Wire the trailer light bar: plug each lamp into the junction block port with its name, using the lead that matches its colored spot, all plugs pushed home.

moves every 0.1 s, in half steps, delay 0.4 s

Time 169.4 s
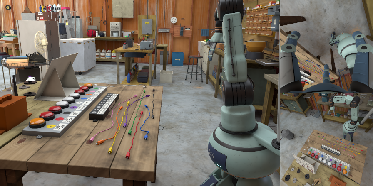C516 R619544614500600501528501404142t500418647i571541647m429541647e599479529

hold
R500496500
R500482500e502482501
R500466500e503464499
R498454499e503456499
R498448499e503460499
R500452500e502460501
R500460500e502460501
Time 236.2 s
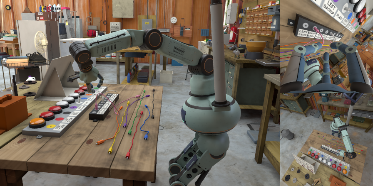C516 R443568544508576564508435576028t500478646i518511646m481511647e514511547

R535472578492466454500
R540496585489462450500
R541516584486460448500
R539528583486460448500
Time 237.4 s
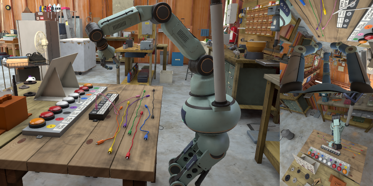C516 R466557589533573560415495553028t500478646i518511646m481511647e525484574

R530564567471462453500
R529566562468464453500
R530570557467464455500
R527574553466466457500
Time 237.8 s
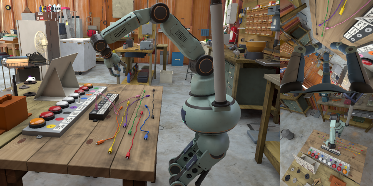C516 R474569605542571557409535523028t500478646i518511646m481511647e523485581

R526576548470468459500
R524576544471472464500
R519560534477478473500
R514542523485486483500
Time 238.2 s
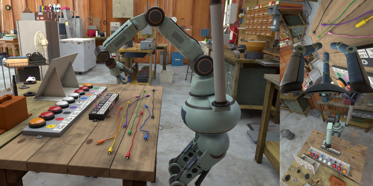C516 R480582617550568553423563491028t500478646i518511646m481511647e519489586

R507520512493494493500
R501506503
hold
hold
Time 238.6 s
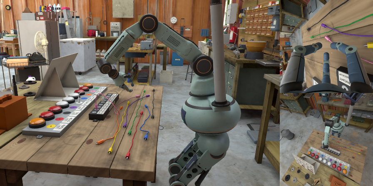C516 R486598627557565550448576462028t500478646i518511646m481511647e512497591

hold
R511506509500498500500
R521514519
R529522528500496500500
R535528535
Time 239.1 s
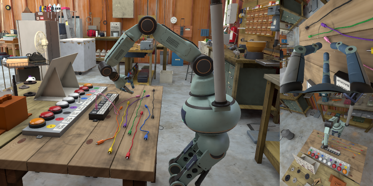C516 R487601628558564550451576458028t500478646i518511646m481511647e511499592

R529530528502498501500
R521528519
R512522510
R507518507
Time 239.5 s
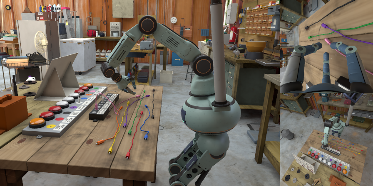C516 R492604633557564551452577457028t500478646i518511646m481511647e512498595

R505514503
R502508501
hold
R500502500i501501501m500501500
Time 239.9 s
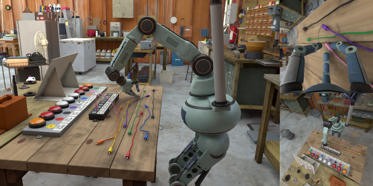C516 R496610637557564552452577457028t500478646i518511646m481511647e511500597

hold
Ri501502501m500502500
Rt500504501i496499501m505499500
R502504501
R502508501t500504500i496499500
R502510501
R502510501t500509496i489496495m510496495
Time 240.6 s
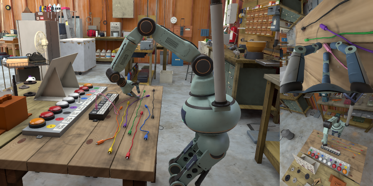C516 R496612637557564552452577457027t500478646i518509646m481510646e510501597

R502510501t500517491i479491487m521491487
R502510501t500524486i470486478m529486478
Rt500517489
Rt500513493i477493485m522493486
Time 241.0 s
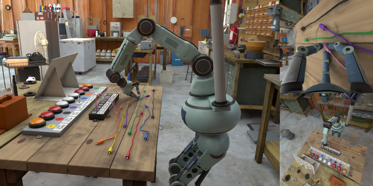C516 R496613637557564552452577457016t500483646i514505646m486505646e510502597

Rt500512493i478493486m522494486
Ri478494486
Rt500515491i475492482m525492483
R499508502t500518488i471490477m529490478
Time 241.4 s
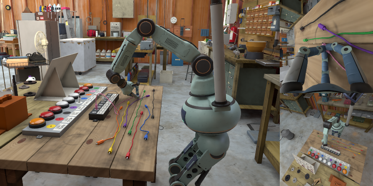C516 R496613637557564552452577458003t500492642i510500643m489500643e510502597

Rt500519487i470489476m530490477
R500510500
R500508500
R499500502497500501500
R496488502495498504500
R492464502490498508500
R489438502483500511500t500516489i469488474m531489475
R484412506476500515500
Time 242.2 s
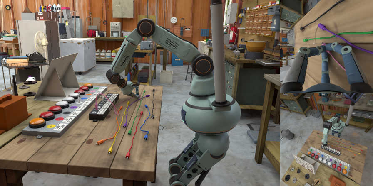C516 R496613637557564552452577457003t500493642i510501643m490501643e510502597

R480394509470500521500
R469392511468500524500
R455398514466498526500
R435418515465498525500
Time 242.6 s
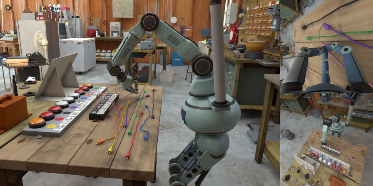C516 R493601638550575544446566448002t500494641i510501643m490501643e519490599

R418440516464498527500
R409466519465498528500
R402484522467496529500t500515490
R402494522467496529500
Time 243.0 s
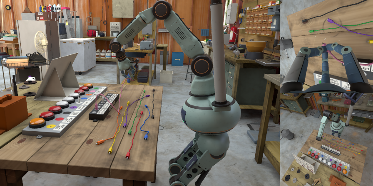C516 R483579640533592523437539433002t500494641i510501643m490501643e533478602

R402498522467498529500
R400500521468498531500
R400502521468498531500
R402508522468498531500
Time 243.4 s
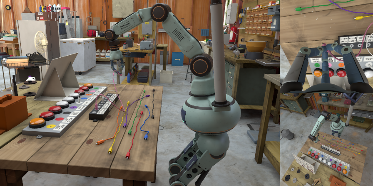C516 R464574643515599502434512426002t500494641i510501643m490501643e530481608

R407518523469496533500i468489473m532490474
R415542521468498534500
R428568520468498534500
R450590515470500531500
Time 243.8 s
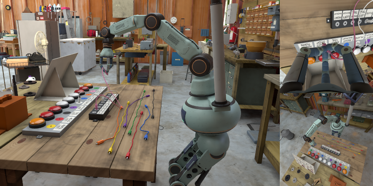C516 R439573648490596475437475426002t500494641i510501643m490501643e520498621

R468600513475500527500
R483582508482500520500t500514491
R492562505489500514500
R498538499493502507500
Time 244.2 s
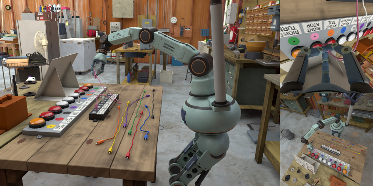C516 R423585652469583454449445434002t500494641i510502643m490502643e514518633

R500522500
R500510500500500500500
hold
R501502498t500513491i467489472m533490473
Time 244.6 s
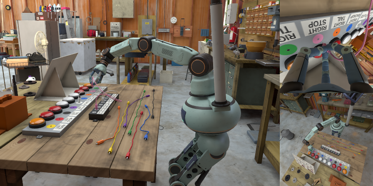C516 R420598653461575447456434439002t500494641i510502643m490502643e513527637

hold
hold
hold
R501504503504500498500
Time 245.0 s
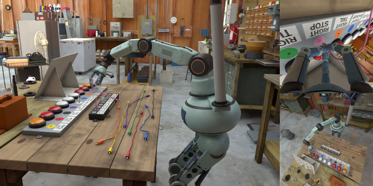C516 R420599653460575447456433440002t500494641i510502643m490502643e513529637

R501510506507500497500
R500510504506500499500
R499510502t500512492i466489471
R500510500
R501510498
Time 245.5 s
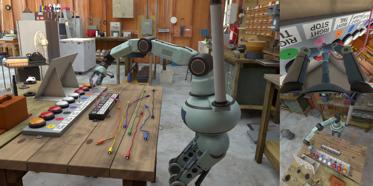C516 R421600653461576448455435439002t500494641i510502643m490502643e512528637

R501510498
R500514500
R500518500t500511493m534490472
R500520500i466488470m533490473
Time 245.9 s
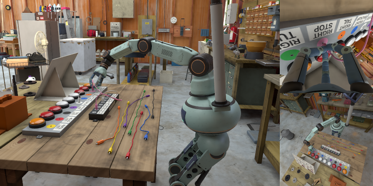C516 R420602654461577449455436437002t500494641i510502643m490502643e512529637

R500520500
R500522500t500510494i466488471m533490473
Ri467488472
hold
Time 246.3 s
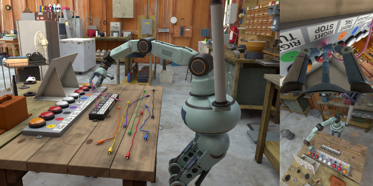C516 R421603654460577449456436438001t500495641i510502644m490503643e512530637

Rm534489472
Rt500509495
Rt500506496i473490480m527491480
R500506500t500502499i490496495m510497495
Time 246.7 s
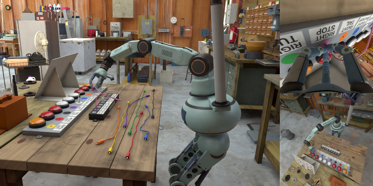C516 R421605654460576449456436438001t500496641i510503644m490504643e512531637

R500502500t500499500i501500500m499500500
Rt500497500i503502500m497502500
Rt500495500i504503500m496503500
Rt500490503i506506502m493506502
R500498500t500489504i507507503m492507503
R502490504t500490504i505505502m495505502
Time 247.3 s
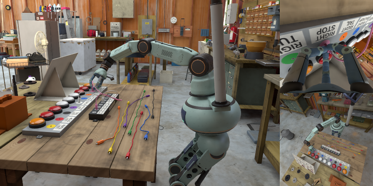C516 R421605654461577449455436438004t500495641i511503644m489504644e512531637

R506484509t500493502m498502501
R512476515t500496501
R516468520t500498501
R520460525502500501500t500499501
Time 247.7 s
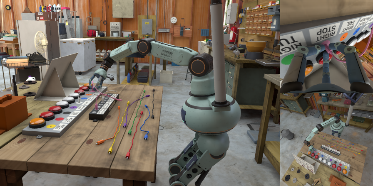C516 R421604654461577449455436437022t500484644i518509646m482510646e512530637

R523452527504498500500
R527424520511498502500
R533402507518496502500
R535396480528494504500
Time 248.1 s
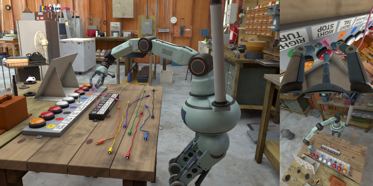C516 R423599657461577449455436437028t500479646i519511646m481511646e514527638

R533406452536492504500
R540434423538488503500
R547464406541488503500
R551488400543488499500
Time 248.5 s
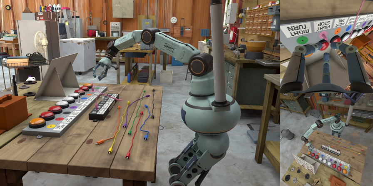C516 R429584661460580455457441432028t500478647i519511646m481511646e519512636

R554502394543488497500
R553510396541488496500
R555512397541488496500
R556510396542486494500
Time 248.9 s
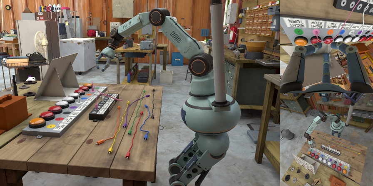C516 R438569647459588477465462415028t500478647i519511646m481511646e531484617

R553510396543488489500
R552512398542488487500
R551512400541488488500
R550510401539488487500
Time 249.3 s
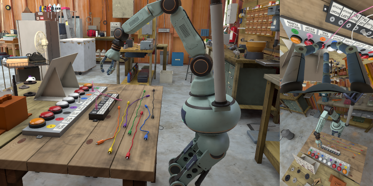C516 R451571621462592506474496404028t500478647i519511646m481511646e547468595

R549510398540488486500
R550518401539490485500
R549530403540492483500
R543548411539492480500
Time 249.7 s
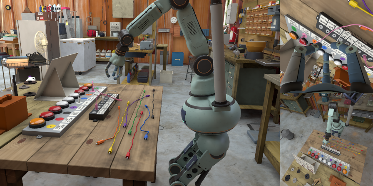C516 R461573602468590528483524404028t500478647i519511646m481511646e551465587

R541568419537492479500
R535586435533492479500
R528592449529494481500
R519576467521496485500
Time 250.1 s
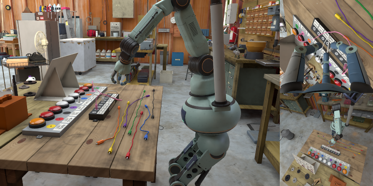C516 R474578577476580555496556417028t500478647i519511646m481511646e543471571

R513550480513498492500
R508524491505500496500
R501506498
hold
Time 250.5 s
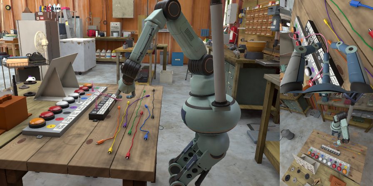C516 R481596564484567573510574434028t500478647i519511646m481511646e530487553

hold
hold
R501508506
R501518513
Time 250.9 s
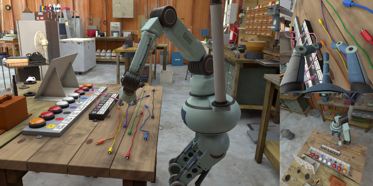C516 R482600563485564575513577437028t500478647i519511646m481511646e528490550

R497528519
R492534523
R483530527
R473520528
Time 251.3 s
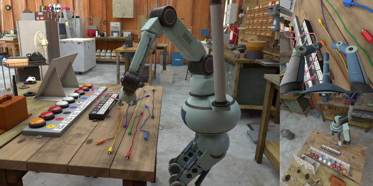C516 R482602564485564575512577437028t500478647i519511646m481511646e527491550

R466510523
R468504520500498500500
R475504517
R482508517
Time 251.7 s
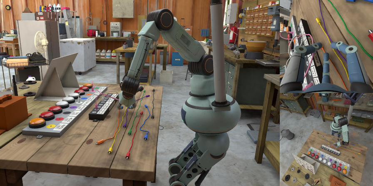C516 R480608568485564575512577437028t500478647i519511646m481511646e524494551

R487512516
R492512512
R497510508
R498506506
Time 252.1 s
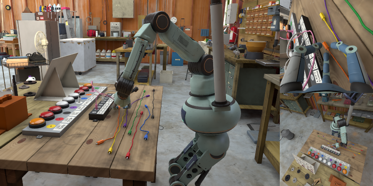C516 R473610573485564575513577437028t500478647i519511646m481511646e520497554

R500504504i500501501m500501501
Ri500502501
Rm500502501
Ri500503501m500503501
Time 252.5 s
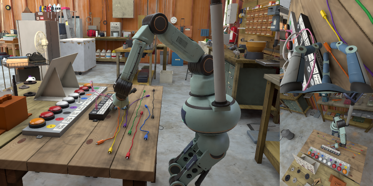C516 R472612576485564575513577437028t500478647i519510646m481510646e519498555

Rt500505500i496500501m504500501
R501506503m504499501
R500508504t500505500i495499500m505499500
R500508504t500503498i495499498m504499498
R501508503t500512494i484493492m515493492
R501508503t500520489i475488484m524488484
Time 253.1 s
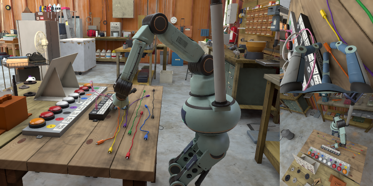C516 R472612576485564575513576437026t500479647i519509647m482509647e519498555

R499506502t500523487i470486478m529485478
Rt500514492i475491483m525489483
Rt500509495i480494488m519493488
R500504500t500508496i482494489m518494490
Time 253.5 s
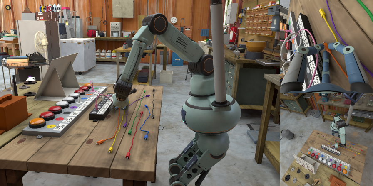C516 R472613576485564575513577437011t500487645i513504645m488505645e518498555

Rt500506497i483495491m516495491
Rt500509496i481494489m518494489
R499506502t500517489i472489479m528489479
R499508502t500514492i475491483m524491483
R499510502t500513493i476492485m523492485
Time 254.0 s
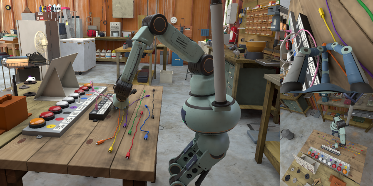C516 R472613576485564575513577437002t500493642i511501644m490501643e518499554

R499508502t500514492i476491484m523491484
R502500501t500515491i475491482m524491483
R506490502t500516490i474491481m526490482
R522474500497502498500t500516490i473490480m527489480
R540460497496506495500t500516490i472489479m528488479
R551448507494512491500t500516489i471488477m528487477
R550442523487518487500t500517488i470487476m529487476
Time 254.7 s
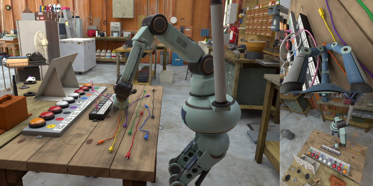C516 R472613576485564575513577437002t500494643i511501644m490501644e518499554

R530442538478528483500
R503444550471534481500t500518487i469486474m531486474
R487444556463536483500t500519487i468486473
R479444558458536487500t500519486i467486472m532485472
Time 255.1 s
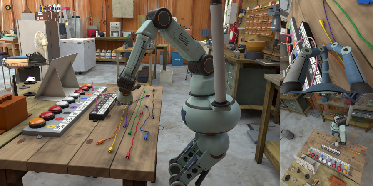C516 R481603577492568573513573433001t500495642i510502644m490502644e527487560

R470446554455532492500
R460450548453526498500
R449456538450520503500
R442462531450514508500
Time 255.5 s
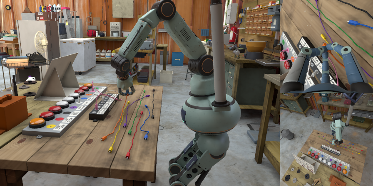C516 R482591588517583553501553415001t500496642i510502645m490502644e531478576

R438470522449506512500
R438480515447500516500
R436494514448498518500
R441512517449498520500
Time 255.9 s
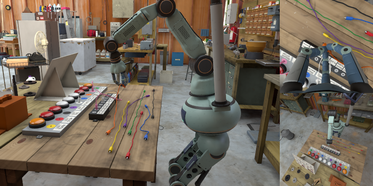C516 R473581596523596515485519403000t500496642i510502645m490502644e532476589

R449532520446498520500
R460552522448500521500
R474564521454502520500
R487568520460506517500
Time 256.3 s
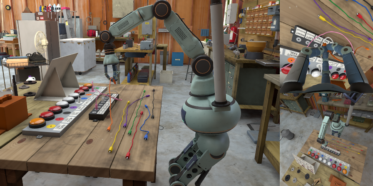C516 R459577599512597477485479403000t500496642i510502645m490502644e527481599

R495562516468506513500
R499550509480504509500
R501532503491502506500
R503518499
